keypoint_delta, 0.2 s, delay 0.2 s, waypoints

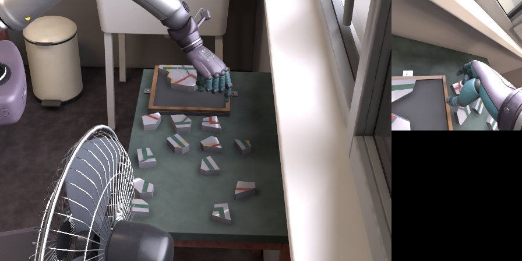R 57 974 1458, 2 100 -1, 81 -2 -59, 45, tips 15 6 124, 15 88 126, 6 43 74, -10 41 66, -22 39 60. Base. Camera 1052, 1 60 80, 100 -1 0

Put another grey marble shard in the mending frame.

R498515462535500519459501478t500501500i500500500m500500500r500500500l500500499 B500500500
